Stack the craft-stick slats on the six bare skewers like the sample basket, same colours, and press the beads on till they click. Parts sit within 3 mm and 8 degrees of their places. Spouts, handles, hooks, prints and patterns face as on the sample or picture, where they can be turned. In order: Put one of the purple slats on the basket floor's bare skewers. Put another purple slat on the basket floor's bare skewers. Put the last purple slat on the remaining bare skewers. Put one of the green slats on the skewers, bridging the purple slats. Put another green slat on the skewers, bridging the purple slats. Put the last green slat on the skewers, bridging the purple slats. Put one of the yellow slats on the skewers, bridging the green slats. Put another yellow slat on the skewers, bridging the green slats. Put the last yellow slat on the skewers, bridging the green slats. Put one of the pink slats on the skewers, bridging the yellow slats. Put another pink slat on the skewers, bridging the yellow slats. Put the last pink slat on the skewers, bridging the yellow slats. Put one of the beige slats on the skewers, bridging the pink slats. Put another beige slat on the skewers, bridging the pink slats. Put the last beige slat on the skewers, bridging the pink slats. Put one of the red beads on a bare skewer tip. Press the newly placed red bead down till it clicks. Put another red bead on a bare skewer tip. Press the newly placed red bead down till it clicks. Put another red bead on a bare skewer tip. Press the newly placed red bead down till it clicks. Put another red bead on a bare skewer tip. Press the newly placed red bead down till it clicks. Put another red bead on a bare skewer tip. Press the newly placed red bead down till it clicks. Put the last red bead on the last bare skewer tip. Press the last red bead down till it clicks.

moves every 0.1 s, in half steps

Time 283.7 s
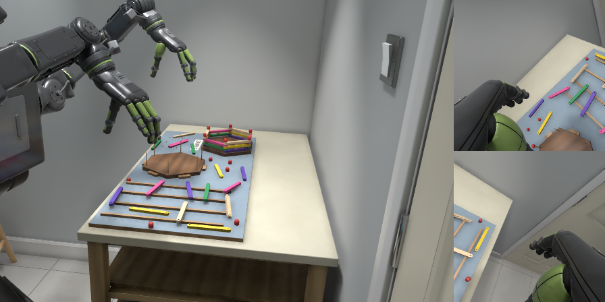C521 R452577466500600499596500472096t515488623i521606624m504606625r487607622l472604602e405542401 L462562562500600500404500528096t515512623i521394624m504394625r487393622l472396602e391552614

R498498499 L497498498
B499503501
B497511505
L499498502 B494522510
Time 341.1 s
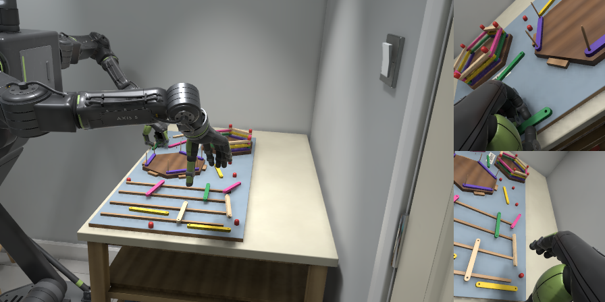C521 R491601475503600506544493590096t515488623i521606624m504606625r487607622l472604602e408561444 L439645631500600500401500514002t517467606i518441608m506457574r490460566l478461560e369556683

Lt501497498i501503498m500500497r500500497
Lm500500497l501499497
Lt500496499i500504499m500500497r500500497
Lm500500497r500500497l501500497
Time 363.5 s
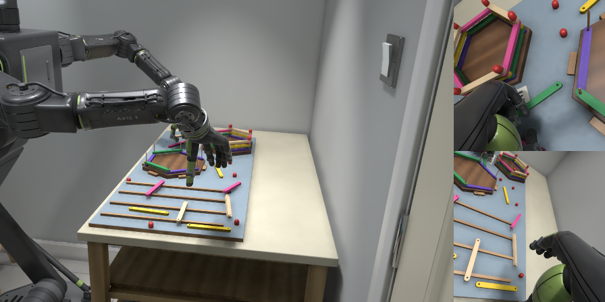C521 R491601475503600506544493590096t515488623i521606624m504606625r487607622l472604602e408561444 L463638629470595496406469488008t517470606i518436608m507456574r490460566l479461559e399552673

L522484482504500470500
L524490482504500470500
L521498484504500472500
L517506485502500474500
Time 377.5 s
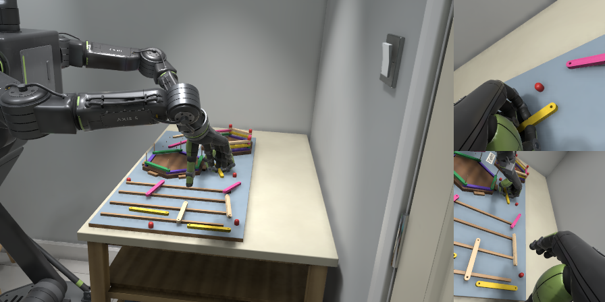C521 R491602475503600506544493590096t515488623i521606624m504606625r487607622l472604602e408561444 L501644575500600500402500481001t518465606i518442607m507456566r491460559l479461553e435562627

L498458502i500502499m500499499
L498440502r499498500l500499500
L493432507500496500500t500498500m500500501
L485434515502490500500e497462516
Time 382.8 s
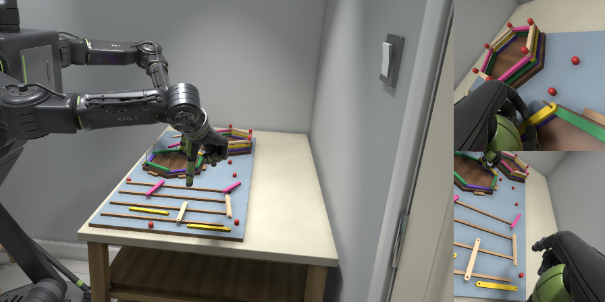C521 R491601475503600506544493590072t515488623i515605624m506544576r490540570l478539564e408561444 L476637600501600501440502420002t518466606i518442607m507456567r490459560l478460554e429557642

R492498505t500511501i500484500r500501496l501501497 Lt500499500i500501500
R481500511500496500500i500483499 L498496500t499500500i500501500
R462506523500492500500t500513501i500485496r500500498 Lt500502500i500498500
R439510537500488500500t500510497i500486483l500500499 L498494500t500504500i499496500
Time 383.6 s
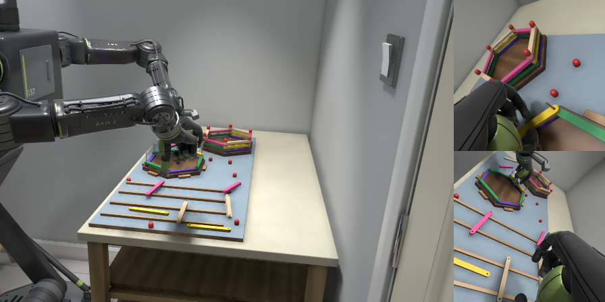C521 R470607488503600506530493595030t516514610i516574608m507544574r490540566l479539560e396566434 L476635600501600501439502421008t517470607i518437608m507456568r490459561l478460555e429556642

R422538550500484500500t500511496i501490500 L514456497498516500500m499500505e495470508
R430544547500486500500t501510499 L524452496498526500500r500500502l500500502
R443548538502488502500t501509500 L530452496498534498500m500500502r500500502
R462550523502492502500t501507500i500499500e492516499 L535450495498536498500
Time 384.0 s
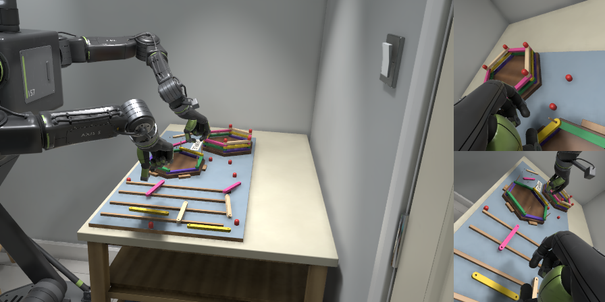C521 R456617498502600507519493598013t517526607i518564608m507544574r490540566l479539560e391570431 L481625599502600500426501432008t517470607i518436608m506456573r490460565l478460557e427550645

R479550512500496500500t500497499i501496499l500500499 L537452493498536498500m500500501l501500501
R492550505t500503497i502490496m500500498r500500498l500500498 L537456491496536498500
R498548502t500501500i500499500m500500501r500501500l501500500 L535462493496538498500
R498540500t501507498i501496498m500500499r500500499l500500499 L537466495496538500500l500501501
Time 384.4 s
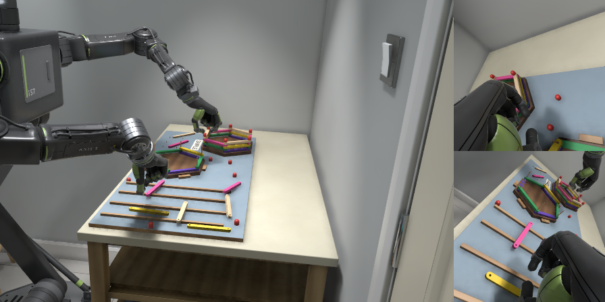C521 R453628499502600507517493598007t517529605i519558606m507544573r490540565l479539559e390574431 L489616597502600497411501455008t517470607i518436608m506456574r490460566l479460558e425546649

R498528500t501501501i499506502m500500501r500500501l500500501 L537470495498536500500
R498518500t500500501 L535474493498536498500e496488504
R498510500 L535478491496538498500
L535482493496538500500l501500501
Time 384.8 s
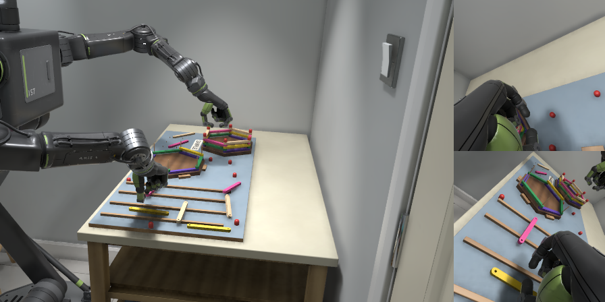C521 R453633499502600507517493598008t518531606i518563607m507544574r490540566l478539560e389576432 L498611595501600495402500481008t517470607i518436608m506456574r490460566l478461559e423544651

L535486493496536500500
L537490493496536500500
L537494493498536500500
L537498493498538500500
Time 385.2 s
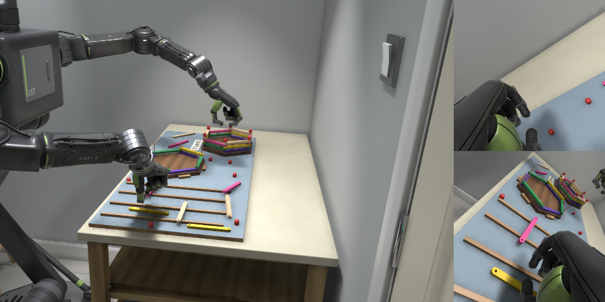C521 R453633499502600507517493598008t517531607i518564608m507544574r490540566l478539560e389576432 L506609594499600492400499508008t517470607i518436608m506456574r490460566l479461560e424545649

L535502493496538500500
L535506493496538500500
L535508493498536500500
L531508494498532500500
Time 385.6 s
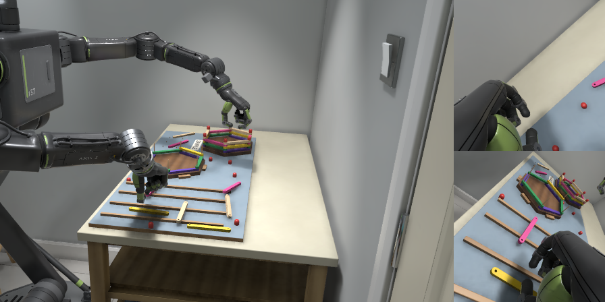C521 R453633499502600507517493598008t517531607i518564608m507544574r490540566l478539560e389576432 L514611592496599491406499535008t517470607i518436608m506456574r490460566l479461560e428551644

L522506496498524500500
L512504497498516498500
L504500498500510498500
L500498500
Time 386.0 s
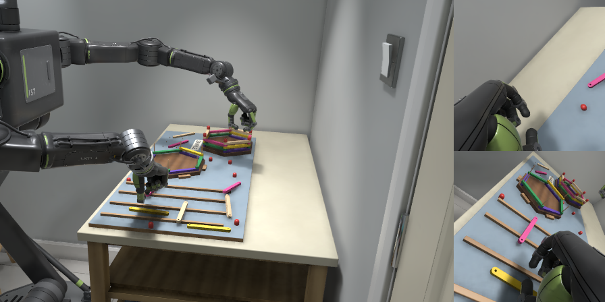C521 R453633499502600507517493598008t517531607i518564608m507544574r490540566l478539560e389576432 L518612591494599490412500547008t517470607i518436608m506456574r490460566l479461560e431555640

L498498500
hold
hold
R498500500
R498504498
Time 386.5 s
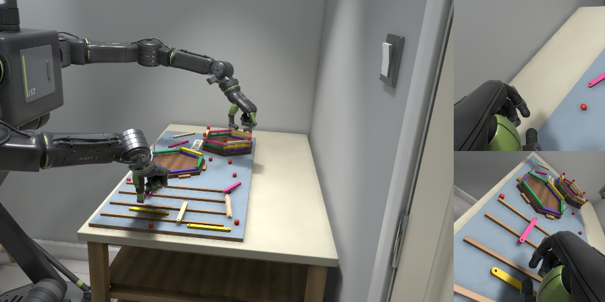C521 R453633499502600507517493598008t517531607i518564608m507544574r490540566l478539560e389576432 L518612591494599490412500547008t517470607i518436608m506456574r490460566l479461560e431555639

R498508496
R498508496500498500500
R498508496
R498510498
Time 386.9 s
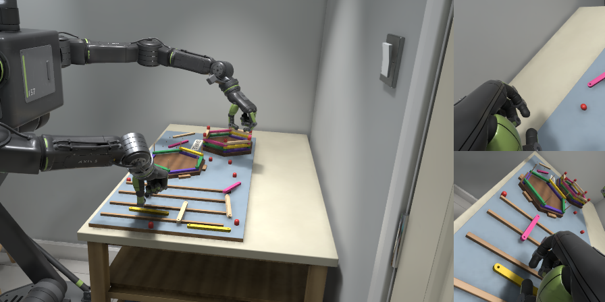C521 R453635498501600507517493598008t517531607i518564608m507544574r490540566l478539560e389577432 L518612591495599490412500547008t517470607i518436608m506456574r490460566l479461560e431555639

R498510500
R498508502
R498508502
R498508500
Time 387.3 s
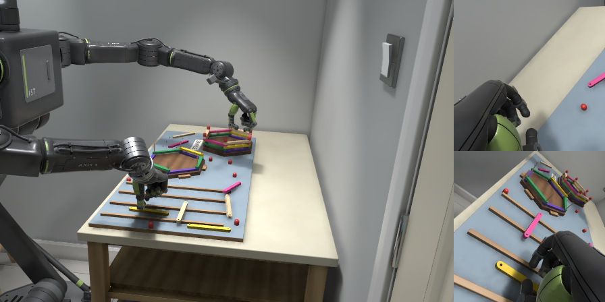C521 R453637498501600507517493598008t517531607i518564608m507544574r490540566l478539560e389578432 L518612591495599490412500547008t517470607i518436608m506456574r490460566l479461560e431555639

R498508500
R498508500
R498510500
R498510500
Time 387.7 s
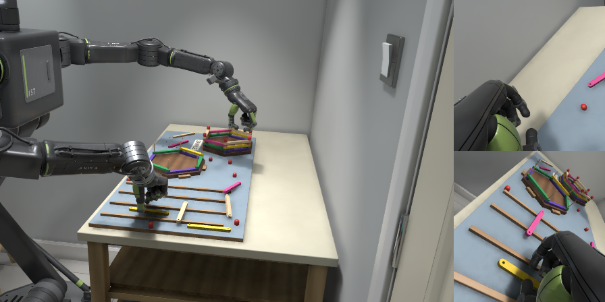C521 R454640498501600507517493598008t517531607i518564608m507544574r490540566l478539560e389579433 L518612591495599490412500547008t517470607i518436608m506456574r490460566l479461560e431555639

R498508500
R498508500
R498508502
R498508502
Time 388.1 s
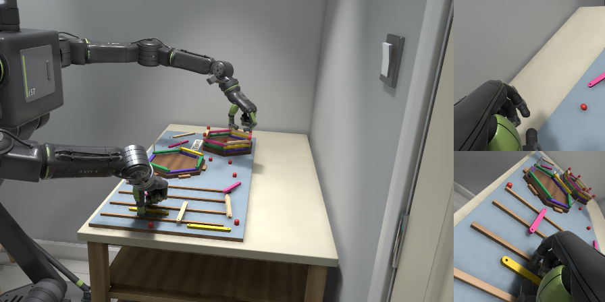C521 R453642498501600507517493598008t517531607i518564608m507544574r490540566l478539560e389580433 L518612591495599490412500547008t517470607i518436608m506456574r490460566l479461560e431555639

R498508500
R498498500
hold
Rt500499500
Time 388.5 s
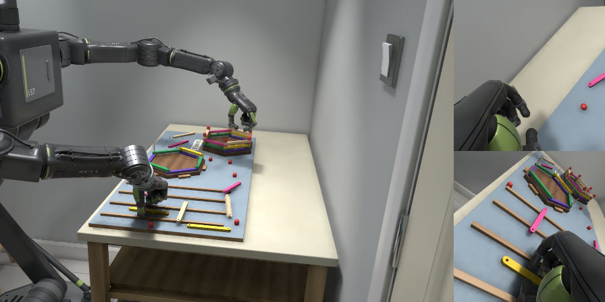C521 R454643498501600506517494598008t517531606i518564608m507544574r490540566l478539560e389581433 L518612591495599490412500547008t517470607i518436608m506456574r490460566l479461560e431555639

hold
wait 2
R498500500
R498502500t500505500i500495500
hold
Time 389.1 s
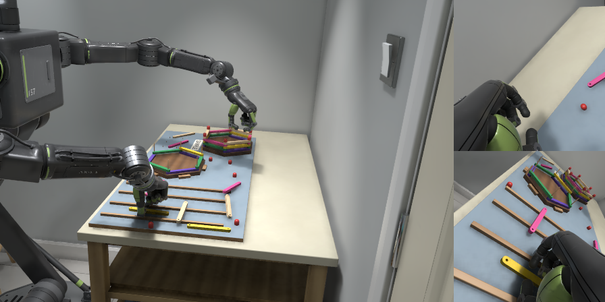C521 R454643498502600506517493598008t517531606i518563608m507544574r490540566l478539560e389581433 L518612591495599490412500547008t517470607i518436608m506456574r490460566l479461560e431555639

hold
Ri501495500
Ri500495500
Rt500503500
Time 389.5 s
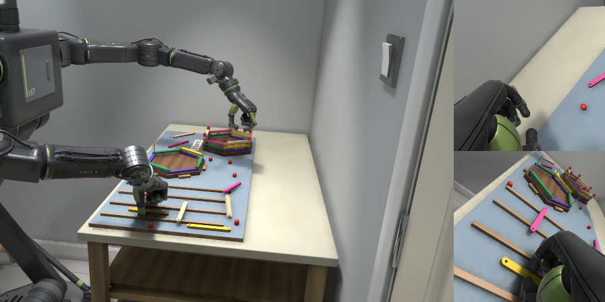C521 R454643498502600506517494598002t517534607i518557608m507544574r490540566l478539560e389581433 L518612591495599490412500547008t517470607i518436608m506456574r490460566l479461560e431555639

Rt500499500i500499500
Rt501502498i501498498m500500499r500500499l501500499
Rt501503497i501496497m500500497r500500497l501500497
Rt501503498i501497498
Rt500504498i500495498m500500497r500500497
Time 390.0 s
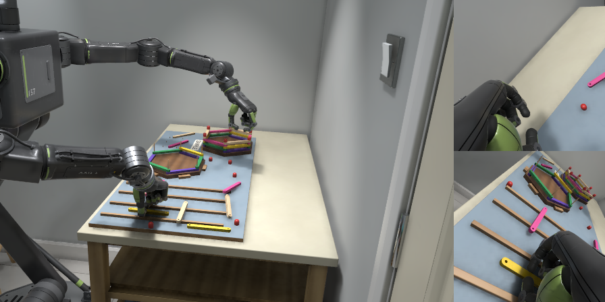C521 R454643498502600506517493598001t518534606i519557608m507544571r490540563l479539557e389581433 L518612591495599490412500547008t517470607i518436608m506456574r490460566l479461560e431555639

Rm500500497r500500497l500500498
Rm500500497l500500498
Rm500500497r500500497l501500498
Ri501495497m500500497r500500497l501501498
hold
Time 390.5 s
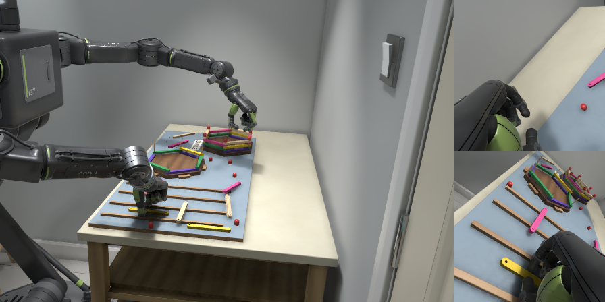C521 R454643498502600507517493598001t517534606i518557608m507544567r491540559l479540554e389581433 L518612591495599490412500547008t517470607i518436608m506456574r490460566l479461560e431555639

R498494500m500500497r500501497l500500498
R498484502m500500497l500500498
R501466512500498498500
R506454529500492498500
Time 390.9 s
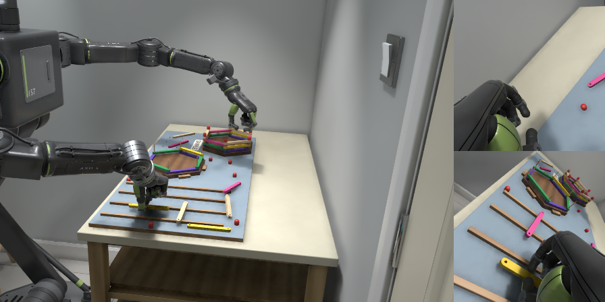C521 R454640499502600507516493598001t517534606i518557608m507544564r491541557l479540552e390580433 L518612591495599490412500547008t517470607i518436608m506456574r490460566l479461560e431555639

R514446555500486500500m500501499r499501499l500501499
R520446580500480500500
R523448592500476500500
R520454596500474500500r500502499l500501499e575486570
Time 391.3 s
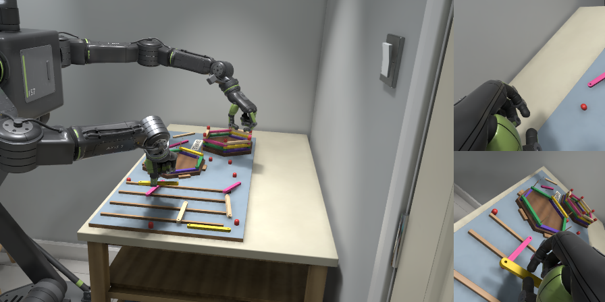C521 R458629514501600507502493600002t517534606i518557608m507545563r490541556l479541551e401578442 L518612591495599490412500547008t517470607i518436608m506456574r490460566l479461560e431555639

R520460596500474500500e570484576
R520466596500476500500e567488586
R520472596500476500500e561490593
R520478596500474500500e554490601
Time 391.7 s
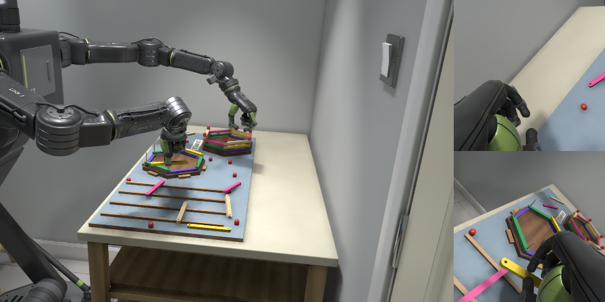C521 R463622535499600506484493598002t517534606i518557608m507545563r490543556l478542550e415575459 L518612591495599490412500547008t517470607i518436608m506456574r490460566l479461560e431555640

R521484594500474498500e550488608
R521490592500476498500
R517496584502478500500
R514504571500480500500
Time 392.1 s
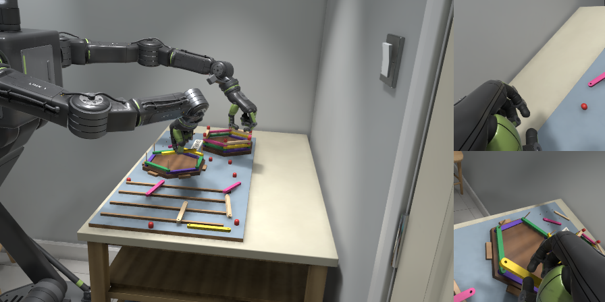C521 R468620557497600506464493593002t517534606i518557608m507545563r490543556l478542550e423573482 L518612592495599490412500547008t517470607i518436608m506456574r490460566l479461560e431555640

R510508551500486498500
R506510531500492498500e506488557
R501510510e502490526
R498504500e501494510
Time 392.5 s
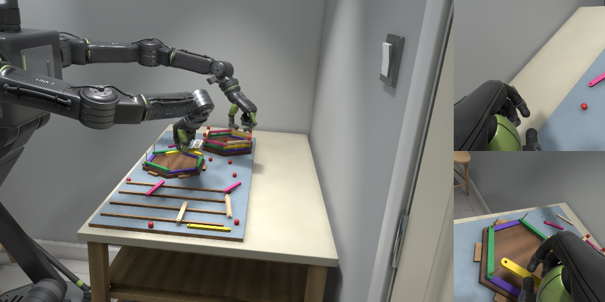C521 R470623563497600506459494591002t517534606i518557608m507545563r490543556l478542550e425571495 L518612592495599490412500547008t517470607i518436608m506456574r490460566l479461560e431555640

hold
hold
hold
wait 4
R496498496
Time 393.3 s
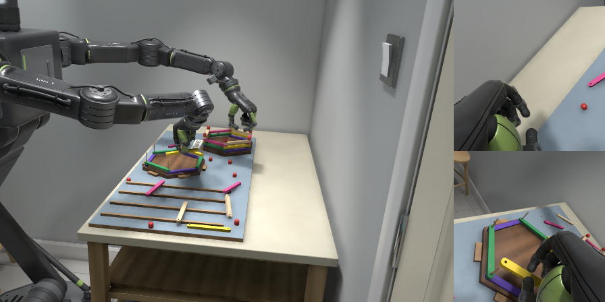C521 R470623563497600506459494591002t517534606i518557608m507545563r490543556l478542550e425571495 L518612592495599490412500547008t517470607i518436608m506456574r490460566l479461560e431555640

hold
hold
hold
R496500500
R498504500498502500500
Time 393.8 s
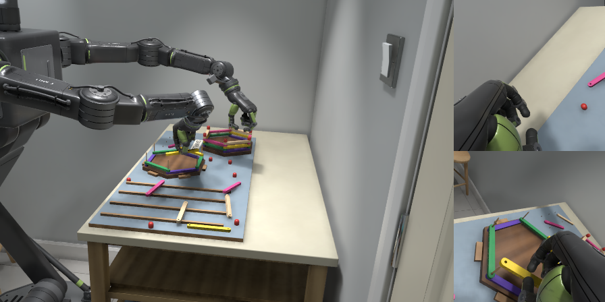C521 R470623563497600506459494591002t517534606i518557608m507545563r490543556l478542550e425571494 L518612592495599490412500547008t517470607i518436608m506456574r490460566l479461560e431555640

R498508498496502502500
R498508498496502502500
R498508498
R498508500498502500500
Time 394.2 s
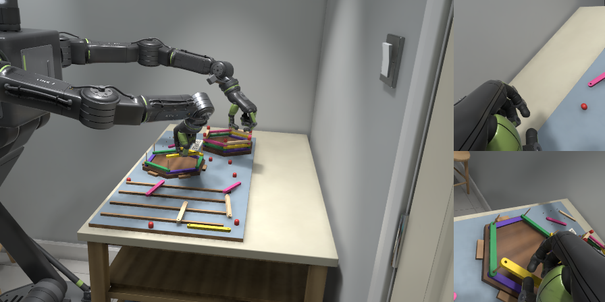C521 R470626562497600503461496592002t517534606i518557608m507545563r490543556l478542550e425571496 L518612592495599490412500547008t517470607i518436608m506456574r490460566l479461560e431555640

R496506500
R496504498498500500500
R496502498
R496502498
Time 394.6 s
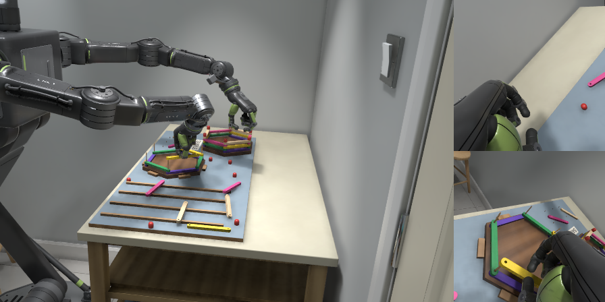C521 R470627563496600502461497592002t517534606i518557608m507545563r490543556l478542550e425572497 L518612592495599490412500547008t517470607i518436608m506456574r490460566l479461560e431555640

R496504498
R496506498
hold
hold
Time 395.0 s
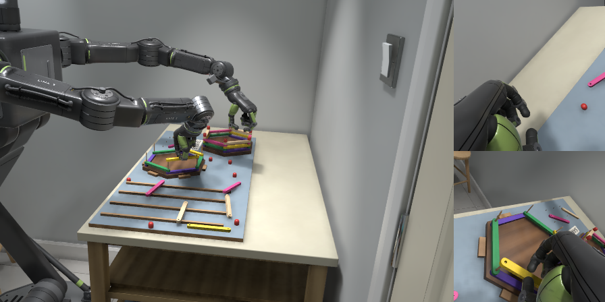C521 R470628563496600502461497592002t517534606i518557608m507545563r490543556l478542550e424573497 L518612592495599490412500547008t517470607i518436608m506456574r490460566l479461560e431555640

hold
R498504498502500500500
R498514498
R496524498
R496526498
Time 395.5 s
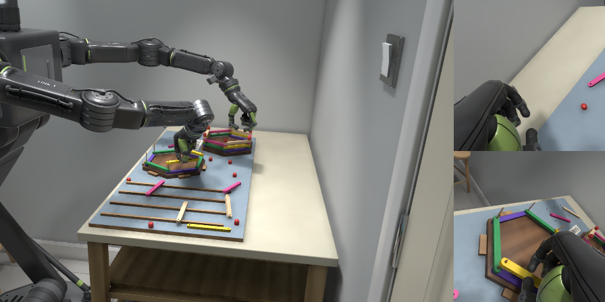C521 R470631563496600503461496592002t517534606i518557608m507545563r490543556l478542550e424574499 L518612592495599490412500547008t517470607i518436608m506456574r490460566l479461560e431555640

R496522498
R496514498
hold
hold
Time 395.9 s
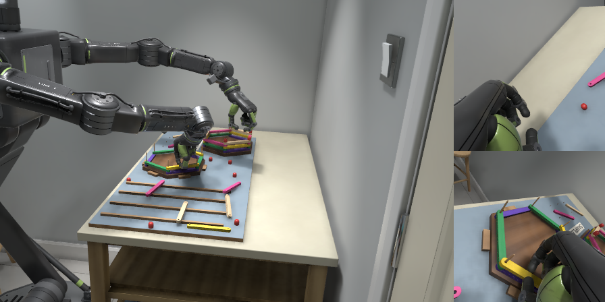C521 R470635562496600503461496592002t517534606i518557608m507545563r490543556l478542550e423576500 L518612592495599490412500547008t517470607i518436608m506456574r490460566l479461560e431555640

hold
R496496498t500502499i500497498
R496494498t499500500i500499500
Rt500498500i500502500
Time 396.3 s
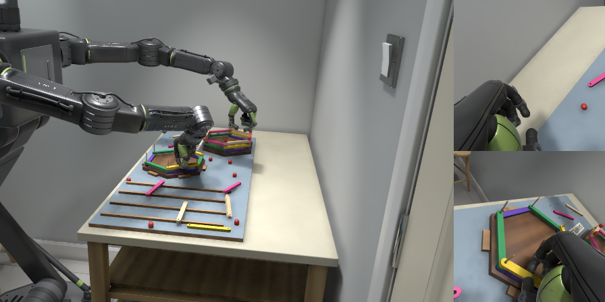C521 R470635563496600503461496592002t517534606i518557608m507545563r490543556l478542550e423576500 L518612591495599490412500547008t517470607i518436608m506456574r490460566l479461560e431555640

R496494498t500495500i499505500
R496492498t500495501i499507500m500500501
R496488498t500498500m500499505r500498504l500498504
R496482498m500499506l500499503
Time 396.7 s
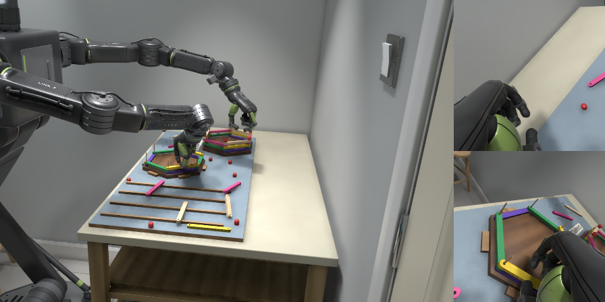C521 R470634562496600503461496592009t517529607i518563608m507544565r490542557l478541552e424576499 L518612592495599490412500547008t517470607i518436608m506456574r490460566l479461560e431555640

R496476496m500500506r500498507l501498506
R499476486500504500500m499500506r500499505l500499503
R505480468496510500500m499500505r500500503l500500502
R511486439492516497500m500499504r500500502l500500502e502486444
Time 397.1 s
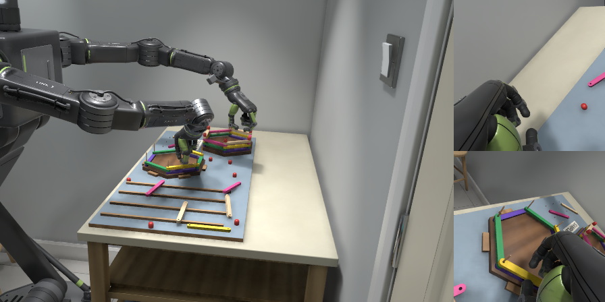C521 R471629558497600501465498594009t517530606i518564608m506544572r490541563l478540556e424574495 L518612592495599490412500547008t517470607i518436608m506456574r490460566l479461560e431555640

R517490415490522495500m500500502r500500502e500486426
R520494401488526495500e494486421
R520498397486528497500r500500502l500500502e490488429
R522498397486528497500e489486437
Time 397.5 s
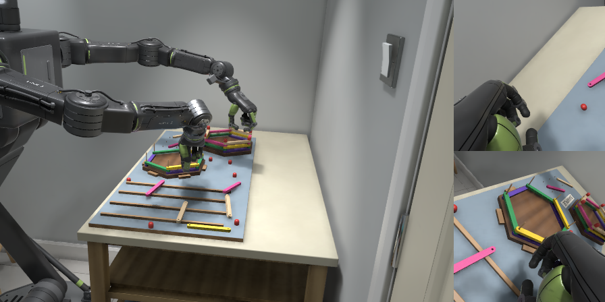C521 R476629537499600492484508598009t517530606i518564608m506544574r490540565l478539559e423571477 L518612591495599490412500547008t517470607i518436608m506456574r490460566l479461560e431555640

R522498397486526497500e488486445
R522498397486526497500l501500501e490486453
R524498398486528499500
R524498398486528499500
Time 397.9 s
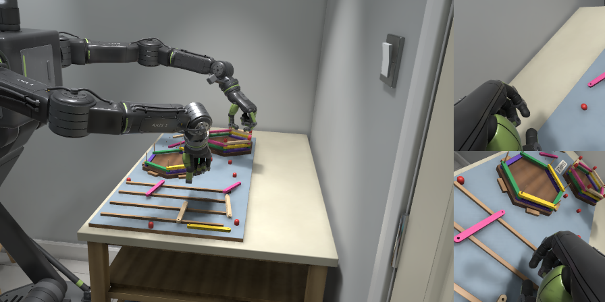C521 R482629515498598483504518598009t517530606i518564608m506544574r490540566l479539560e420567466 L518612591495599490412500547008t517470607i518436608m506456574r490460566l479461560e431555640

R522500397486526501500
R522502397486526501500
R524504400486528501500
R524508398486528501500e502490496
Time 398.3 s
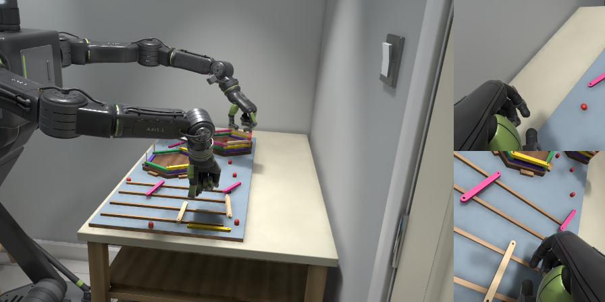C521 R487630492492596474524527593009t517530606i518564608m506544574r490540566l479539560e417566460 L518612591495599490412500547008t517470607i518436608m506456574r490460566l479461560e431555640

R524512400486526503500
R521514409486524503500
R516516425490520503500
R510512447492514501500
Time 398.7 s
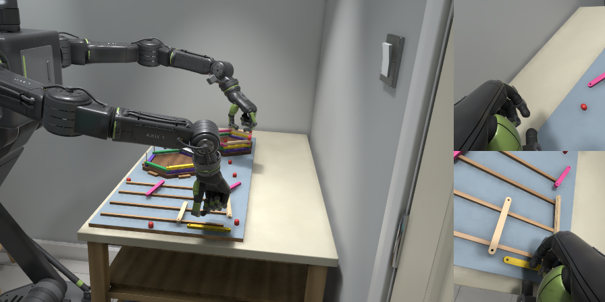C521 R491633474485593468538536585009t517530606i518564608m506544574r490540566l479539560e419566462 L518612591495599490412500547008t517470607i518436608m506456574r490460566l479461560e431555640

R505506466494508502500
R501500486496504500500
R498498496
hold
hold
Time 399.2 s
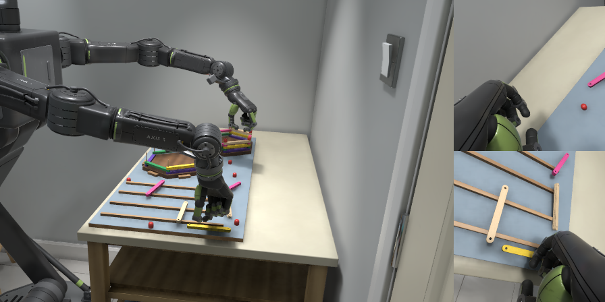C521 R492634471484593466541538583009t517530606i518564608m506544574r490540566l479539560e420566465 L518612591495599490412500547008t517470607i518436608m506456574r490460566l479461560e431555640

hold
hold
R494496504
hold
hold
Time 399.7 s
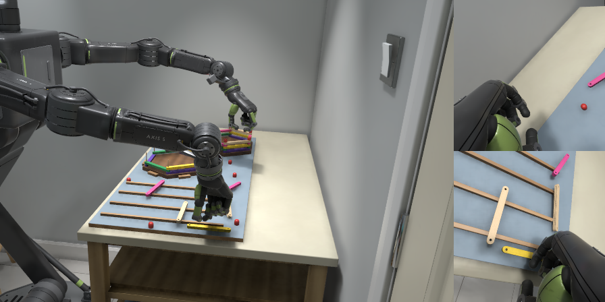C521 R492634471484593466540538583009t517530606i518564608m506544574r490540566l479539560e419566464 L518612591495599490412500547008t517470607i518436608m506456574r490460566l479461560e431555640

hold
R496500500
R496506500
R496508502
R496508502
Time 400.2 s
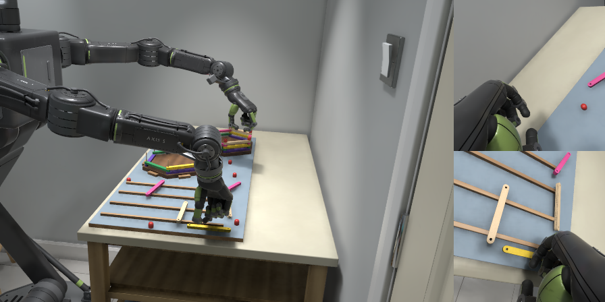C521 R492635471484593466540538583009t517530606i518564608m506544574r490540566l479539560e420567465 L518612591495599490412500547008t517470607i518436608m506456574r490460566l479461560e431555640

R496508500
R496510500
R496508500
R494508500
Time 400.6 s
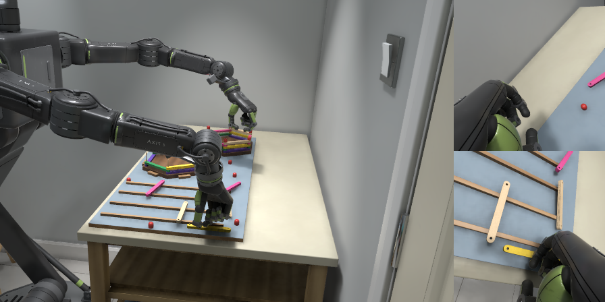C521 R492638471484593466540538583009t517530606i518564608m506544574r490540566l479539560e420568467 L518612591495599490412500547008t517470607i518436608m506456574r490460566l479461560e431555640

R494508502
R494508500
R496508500
R494496500
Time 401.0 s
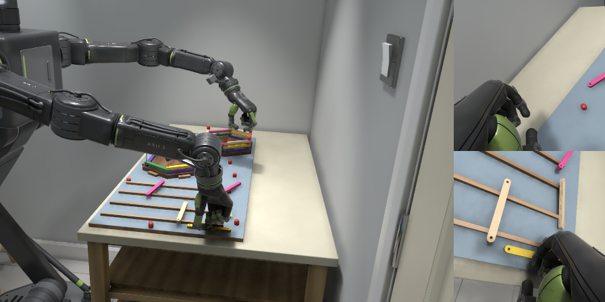C521 R493639471484593466541537583008t517530606i518563608m506544574r490540566l479539560e420570468 L518612591495599490412500547008t517470607i518436608m506456574r490460566l479461560e431555640

hold
hold
R496498500
hold
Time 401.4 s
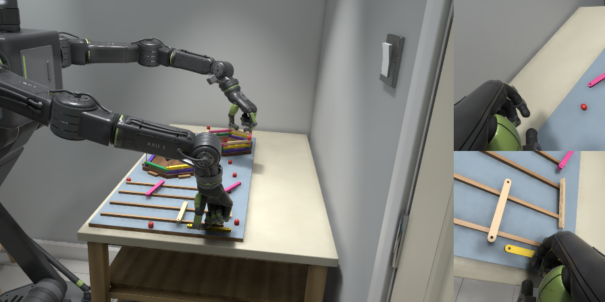C521 R492639471484593466541538583009t517530606i518564608m506544574r490540566l479539560e420569467 L518612591494599490412500547008t517470607i518436608m506456574r490460566l479461560e431555640

hold
R494500502
R494502502
R488502499
R476502494
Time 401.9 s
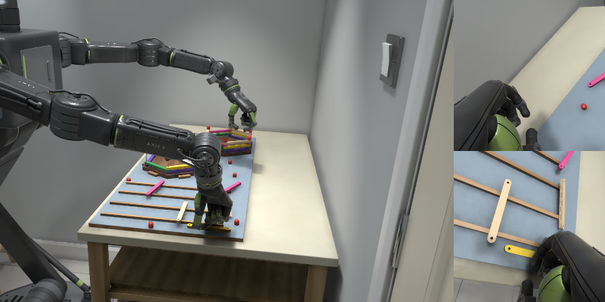C521 R492639471484593466541537583008t517530606i518563608m506544574r490540566l479539560e420570466 L518612591495599490412500547008t517470607i518436608m506456574r490460566l479461560e431555640

R457502487
R443502483
R449502484i500501500
R465500489
